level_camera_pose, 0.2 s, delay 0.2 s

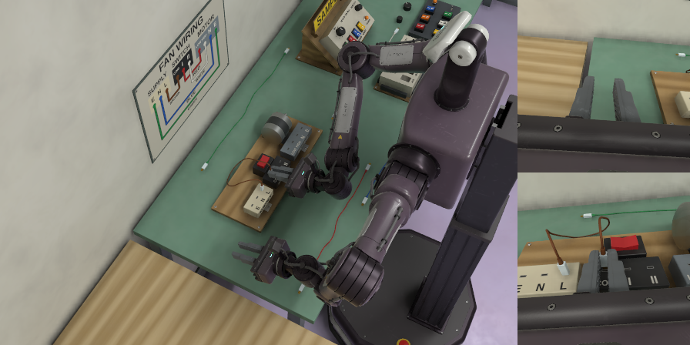R 10 1596 1077, -83 33 45, 48 0 88, 8. L -82 1539 792, -83 34 45, 48 0 88, 22. Base. Camera 1667, -2 83 56, 100 2 0
R502899519417533545548500588008 L480885448417534545548500588022 B500500500

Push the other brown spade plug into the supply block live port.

R502902519417533544547499588000
